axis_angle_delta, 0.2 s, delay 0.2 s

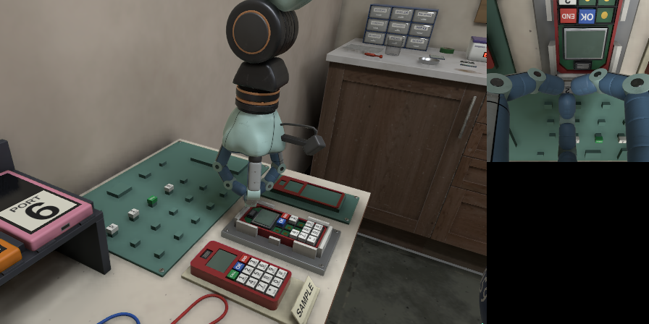R 415 -16 35, 1 0 -100, 55 84 0, 9, tips 0 -13 132, 10 6 132, -11 6 132. Base. Camera 252 431 345, 33 -82 -46, -92 -40 6

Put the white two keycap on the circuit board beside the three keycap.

position: -7.2 2.0 -0.2; rotation: 0.22 0.97 0.12 0.4; gripper: 0.0; thumb: 0.0 0.3 -0.2; index: -0.3 -0.3 -0.3; middle: 0.5 -0.3 -0.3
base: 0.0 0.0 0.0
